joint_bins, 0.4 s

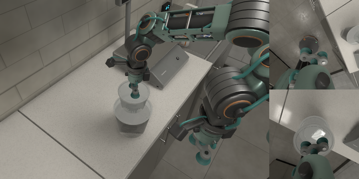R joints 134 -13 -42 97 -49 -37 11, 550 -349 234, 1 0 -100, -1 -100 0, 0. L joints 147 -2 61 91 57 -56 5, 458 -26 374, 0 0 -100, 0 -100 0, 40. Torso joints 742. Camera 668 195 830, -15 -67 -73, -99 16 5

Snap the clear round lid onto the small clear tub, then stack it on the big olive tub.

121 127 129 133 132 138 124 0 128 128 128 128 128 128 128 255 128
